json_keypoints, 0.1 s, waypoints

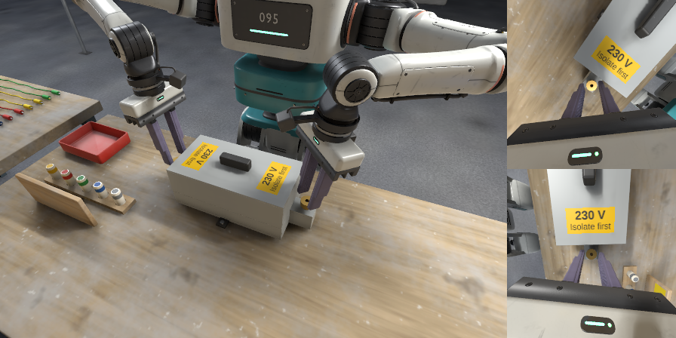R 430 -119 87, 0 11 -99, 99 -13 -2, 34. L 417 216 86, 0 -11 -99, -67 -74 8, 34. Base. Camera 807 294 521, -65 -34 -68, -45 89 -2
{"right": {"points": [429.7, -132.3, 206.2, 402.9, -115.0, 87.4, 456.4, -122.1, 86.6]}, "left": {"points": [416.5, 228.7, 205.7, 399.0, 195.9, 88.4, 434.9, 235.7, 84.3]}, "base": [0.0, 0.0, 0.000]}

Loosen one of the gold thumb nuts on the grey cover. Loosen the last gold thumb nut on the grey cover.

{"right": {"points": [429.7, -129.8, 192.2, 403.5, -110.5, 73.6, 456.1, -122.4, 72.3]}, "left": {"points": [416.6, 226.8, 191.7, 397.1, 195.8, 74.3, 436.7, 231.9, 70.5]}}
